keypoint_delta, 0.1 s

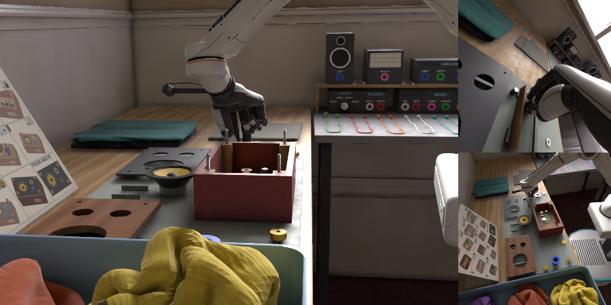R 21 310 1346, 20 98 10, 31 -16 94, 8, tips 21 50 177, 34 80 178, 9 78 178, -14 57 93, -30 55 85. Base. Camera 347, 0 23 97, 100 2 0

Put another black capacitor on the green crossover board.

R500500500503500507498502492t501510497i499496498m500499498r500501496l500501497 B500500500
